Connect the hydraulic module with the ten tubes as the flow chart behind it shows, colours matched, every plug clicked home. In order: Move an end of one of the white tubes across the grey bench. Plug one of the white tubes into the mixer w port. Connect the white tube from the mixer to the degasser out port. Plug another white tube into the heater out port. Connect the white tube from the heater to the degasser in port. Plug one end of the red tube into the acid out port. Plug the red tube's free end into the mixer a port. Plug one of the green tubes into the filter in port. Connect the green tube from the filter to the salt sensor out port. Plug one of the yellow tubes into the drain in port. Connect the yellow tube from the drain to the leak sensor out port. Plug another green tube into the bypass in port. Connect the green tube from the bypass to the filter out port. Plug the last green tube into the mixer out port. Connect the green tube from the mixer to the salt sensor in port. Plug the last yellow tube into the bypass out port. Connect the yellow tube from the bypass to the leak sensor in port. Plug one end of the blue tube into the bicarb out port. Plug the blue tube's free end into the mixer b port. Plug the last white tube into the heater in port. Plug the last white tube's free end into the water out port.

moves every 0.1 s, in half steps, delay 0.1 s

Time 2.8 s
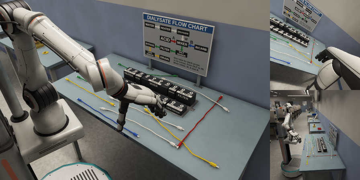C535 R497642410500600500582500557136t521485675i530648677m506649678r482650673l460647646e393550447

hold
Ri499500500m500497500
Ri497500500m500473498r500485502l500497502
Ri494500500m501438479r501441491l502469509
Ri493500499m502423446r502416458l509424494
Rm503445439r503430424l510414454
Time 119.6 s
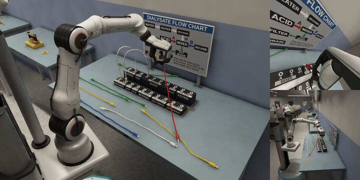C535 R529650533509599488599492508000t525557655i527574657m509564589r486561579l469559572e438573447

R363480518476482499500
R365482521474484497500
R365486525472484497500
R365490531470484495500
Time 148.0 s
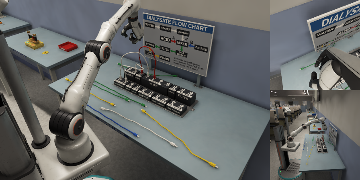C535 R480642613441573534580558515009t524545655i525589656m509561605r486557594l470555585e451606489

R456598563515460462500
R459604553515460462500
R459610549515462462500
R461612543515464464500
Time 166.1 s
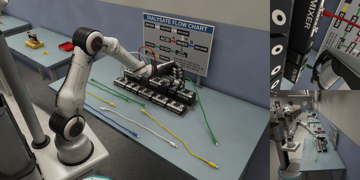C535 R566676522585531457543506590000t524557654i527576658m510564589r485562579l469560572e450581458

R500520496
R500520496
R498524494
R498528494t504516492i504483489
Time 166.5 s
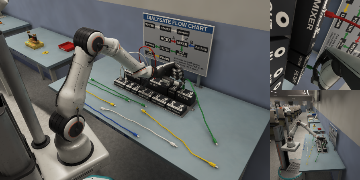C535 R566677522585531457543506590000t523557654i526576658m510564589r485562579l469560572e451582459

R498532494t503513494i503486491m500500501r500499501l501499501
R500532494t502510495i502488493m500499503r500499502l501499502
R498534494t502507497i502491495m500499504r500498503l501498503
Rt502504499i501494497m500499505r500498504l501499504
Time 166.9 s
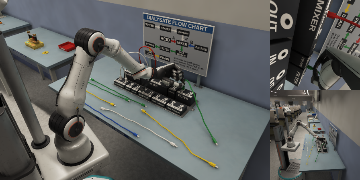C535 R566679522585531457543505590000t523557654i526576658m510563590r485561580l469559573e452582460

R498528492m499499505r500498505l501499504
Rt506505498i501494497m499500505r500499504l501499504
Rm500500504r500499503l501499503
R500524492m500500503
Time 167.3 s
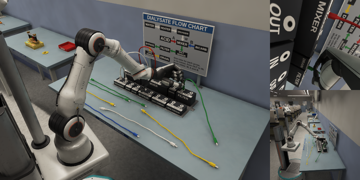C535 R566680522585531457543505590000t519556655i526576658m509562596r486558586l469557578e452583461

R500508492t505506498i501493497
R500492492t505507497i501493496
R500488492i501492496m500500499
Rt505508496i502491495r500500499l501500499
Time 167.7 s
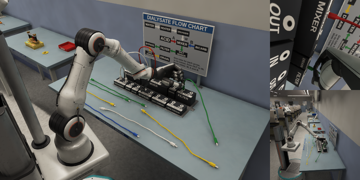C535 R566680522585532457543506590000t520556655i526576658m509562599r486558588l469556579e452582460

hold
Rt505509496i502490495m500501499r500501499
R498498498t505510495i502490494r500501499l500501499
Ri502489494m500500498r500501499
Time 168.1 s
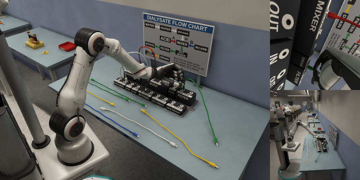C535 R566679522585531457543507590000t521556655i527576658m509562598r486558587l470556579e451582460

Rt505511495r500500499l500501499
R500498496i502488493m500500498r500500498l501500499
R500498498t505512494
Ri502487493l501500499
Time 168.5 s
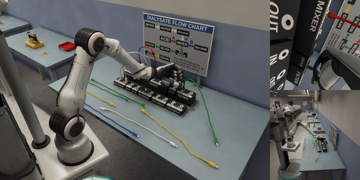C535 R566679522585531457543506590000t521556655i527576658m509562596r486559585l469557577e451582460

Rt505513493i502486492m500500499r500501499l500501499
Rt505514493
Ri501485491m500501498r500501498l500501499
Rt504515492
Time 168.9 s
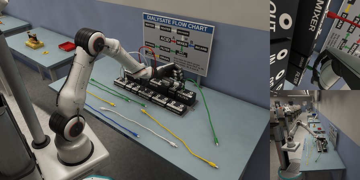C535 R566679522585531457543506590000t523556655i530576658m509562594r486559584l469558576e451582460

Rt503516492i499484490l500500499
Rt503513493i499486491m500500501r499500500l501499500
Rt501503496i496496494m500499506r500499503l501498503
Rt500492499i494507497m500500509r500500506l500499504
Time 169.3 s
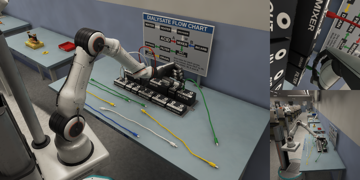C535 R566678522585531457543506590000t525556656i532576659m509563593r486560583l469558575e451582460

Rt500489500i495511498m499500509r500499505l501497505
Rt501488501i497513500m499499507l501497505
Rt500494501i498507501m500500503r500500503l501498504
Rt500499500m500499502r500500503
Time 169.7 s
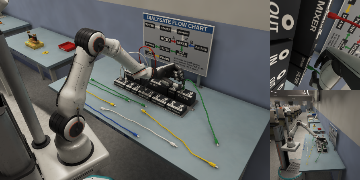C535 R566680522585531457543507590007t524546655i526587656m509562604r486558589l470555581e452582460

Rr500500503l501501502
Ri500499500r500499502
Rr500499502l500501501
hold
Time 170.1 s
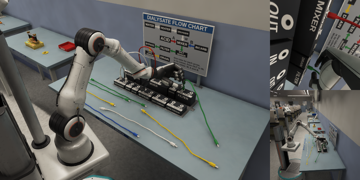C535 R566679522585531457543507590009t524545655i525589657m509561606r486558592l470555584e451582460

Rr500499501
hold
R492494500
R480490503
R464482511
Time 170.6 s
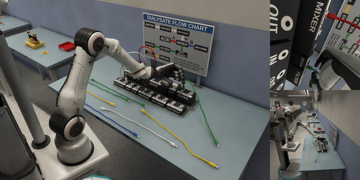C535 R565679522585531457543507590009t524545655i525589657m509561606r486557594l469555585e451582460

R451478521
R468470507506506496500
R505462474516518490500
R519458450526530487500
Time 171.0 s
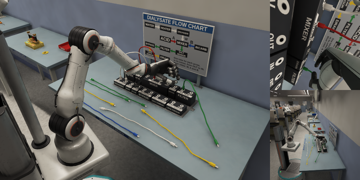C535 R558673524584531455546502589009t524545655i525589657m509561606r486557594l470555585e446580459

R501454446535538481500
R490458442539544477500
R492466436537546477500
R502478432535546477500
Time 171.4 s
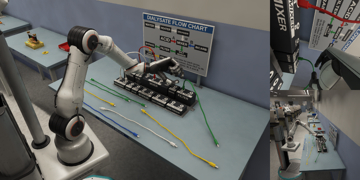C535 R558665512574534442567473569009t524545655i525589657m509561606r486557594l469555585e446579459

R510484430535546477500
R514490428533546477500
R516494426533548477500
R518498426535548475500
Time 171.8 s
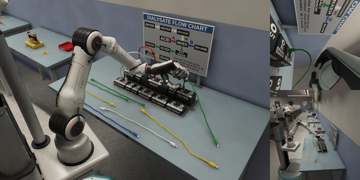C535 R559662496558541430578447533009t524545655i525589657m509561606r486557594l469555585e449582462

R518498430535546475500
R514500434533546475500
R514502438533548477500
R514506442533548477500
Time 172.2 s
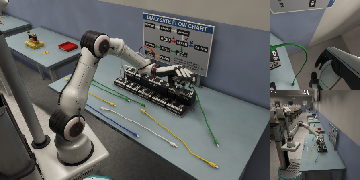C535 R562663482541552426571430490009t524545655i525589657m509561606r486557594l469555585e456587465

R514508442533548477500
R511510446533546477500
R511512448533548477500
R513514450531548477500
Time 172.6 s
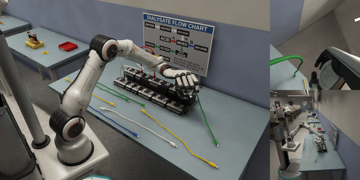C535 R563666470526566429548428450009t524545655i525589657m509561606r486557594l470555585e464592467

R515516450531548477500
R515516450531548477500
R515516452531546479500
R517518454531546479500
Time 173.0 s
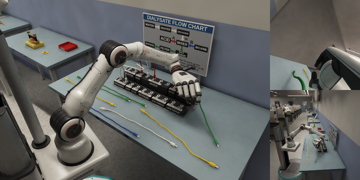C535 R566670461515578439512438423009t524545655i525589657m509561606r486557594l470555585e473599465

R519520454531548479500
R519520454529548479500
R519520456529548479500
R519518460529548479500
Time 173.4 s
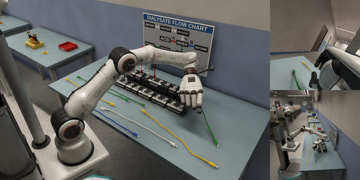C535 R570676452509588454473458413009t524545655i525589657m509561606r486557594l470555585e482605461

R521518461531548479500
R521518463529548479500
R523516463529550479500
R523518465529548481500
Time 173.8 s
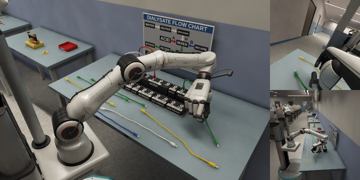C535 R575681445510595471436484425009t524545655i525589657m509561606r486557594l470555585e490610453

R523516467531548481500
R525518467531550479500
R527520469529548481500
R527522473526546483500
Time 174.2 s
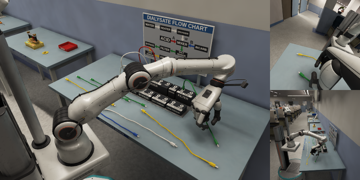C535 R581685439517598486412508453009t524545655i525589657m509561606r486557594l470555585e497615443

R525524481524540483500
R518528490518528486500
R512530500512516492500
R508524504506506496500
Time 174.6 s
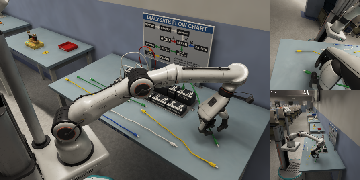C535 R586691436524597495404522481009t524545655i525589657m509561606r486557594l470555585e500617435

R502510502
hold
hold
hold
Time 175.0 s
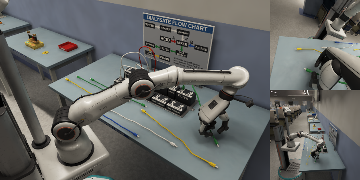C535 R587694436525597497404524483009t524545655i525589657m509561606r486557594l470555585e500618434

R498498500
R498500502
R496508504500500498500
R496518510
R496524512
R498528512
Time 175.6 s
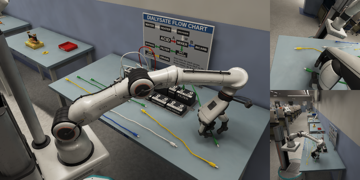C535 R587696437526597497405525482009t524545655i525589657m509561606r486557594l470555585e500617435

R498526510
R498520508
R500512504
R500506502
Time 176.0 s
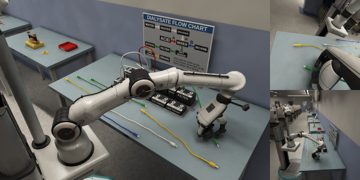C535 R587702439525597496405524482009t524545655i525589657m509561606r486557594l470555585e501619436

R498502500
hold
hold
hold
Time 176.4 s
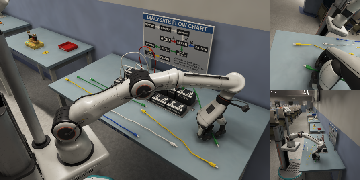C535 R587703440526597497405525482009t524545655i525589657m509561606r486557594l470555585e501619436

hold
hold
R498498502
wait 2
R496498500i500499500
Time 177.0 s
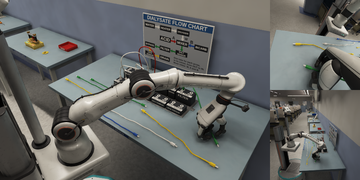C535 R587703440526597497405525482009t524545655i525589657m509561606r486557594l470555585e501620436

Rt500505500i500495500
R496500498
Ri501494500
Rt500503500i501494500
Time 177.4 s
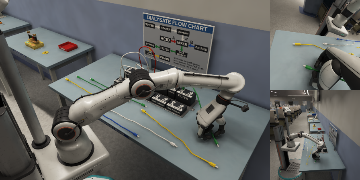C535 R587703440526597497405525482003t524549655i525585657m509561605r486557594l470555585e501619436

Ri501494500
Rt500503500i500494500
Rt500503500i500494500
Rt500504500i500494500
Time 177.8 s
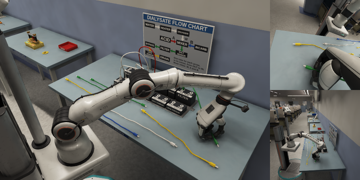C535 R587703440526597497405525482000t524552655i526579658m509561605r486557594l470555585e501619436

Rt500505500i501494499
Rt500506499i501493498
R498490500t500504498i501495497m500501500
R498482500t501511494i502488493m500501497r500501497l501501497
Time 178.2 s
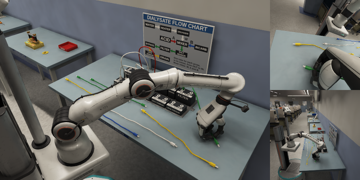C535 R587703440526597497405525482000t524554656i526576659m509561605r486557594l470555585e501619436

R498468500t502518490i504482488m500500495r500500496l501501496
R496460500t502520489i504480487r500500496
R498454500m500500495r500500496l501501496
R498458500t502518490m500500496r500500496
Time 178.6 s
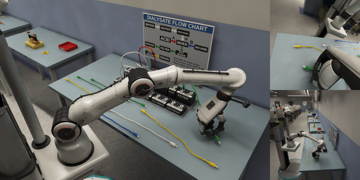C535 R587696440526597497405525482000t525556654i527573657m509561600r486557589l470556581e500617436

R498474500m500500496r500501496l501501497
R496494500500500500500m500500496r500501496l500501497
Rm500500496r500501496l500501497
Rm500500496r499501496l500501497
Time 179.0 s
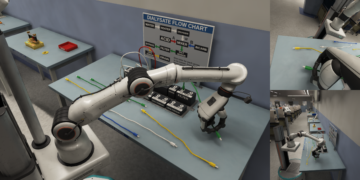C535 R587692439526597497405525482000t526556654i527573656m509562595r486558584l470558576e500617436

R498498500m500501496r499501497l500501497
R498498502r499501497
R488494516508502500500m500502498r500502498l500501498
R475488533518506502500m500502498
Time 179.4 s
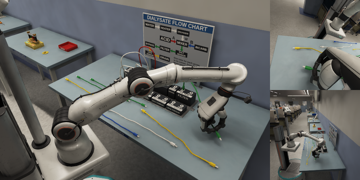C535 R587692440526597497405525482000t526556654i527573656m509563590r486559580l469559573e500617436

R461478555528510505500m500501499r500502499
R450472573536514507500
R442468587544516507500
R435466596550516507500
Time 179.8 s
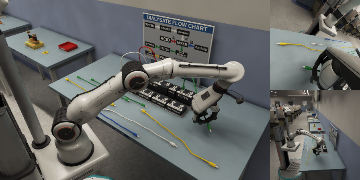C535 R578688454523596517403524496000t526556654i527573656m509564589r486561579l469560572e495608434

R431464602554518509500
R431464602554518509500
R429466598552518507500
R425468600554518507500
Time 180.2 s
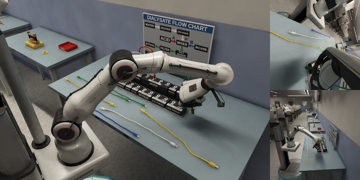C535 R564680478522585548403516517000t526556654i527573656m509564589r486561579l469560572e485595432

R419474600552520507500
R417482596550520505500
R422490590544518503500
R430498584540518501500
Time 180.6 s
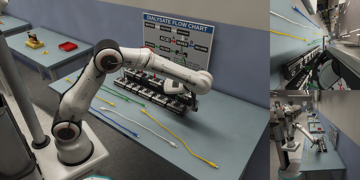C535 R547675501528564571406503535000t526556654i527573656m509564589r486561579l469560572e472584431

R450510565530514501500
R469520543520508501500
R485520522512504500500
R494514508
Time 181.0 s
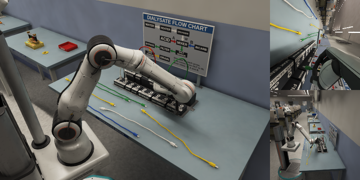C535 R539677515535551579410495543000t526556654i527573656m509564589r486561579l469560572e467581433

R496508500
hold
hold
hold
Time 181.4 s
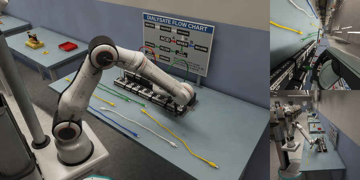C535 R538679515535550579410494543000t526556654i527573656m509564589r486561579l469560572e468582433

hold
hold
hold
hold
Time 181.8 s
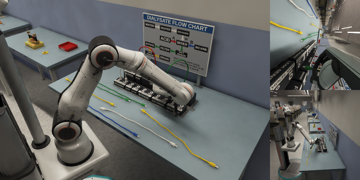C535 R538679515535550579410494543000t526556654i527573656m509564589r486561579l469560572e468582433

hold
R500506500504500500500
R500514498508500500500
R498516498
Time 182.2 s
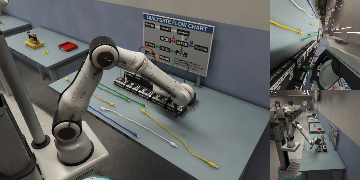C535 R538680515535548580410493543000t526556654i527573656m509564589r486561579l469560572e469582433

R498516498
R498516500
R498514500
hold
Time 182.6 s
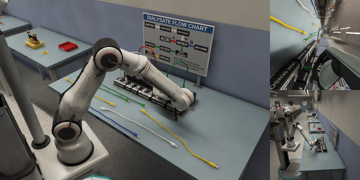C535 R539684515535547581410492543000t526556654i527573656m509564589r486561579l469560572e471584434

hold
R498500498
hold
hold
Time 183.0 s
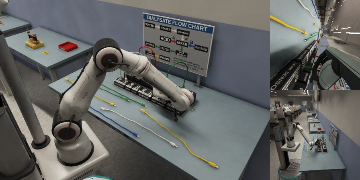C535 R538684515535547581410493543000t526557654i527573656m509564589r486561579l469560572e472584434

R498506500
R498512500
R498516498
R498518498
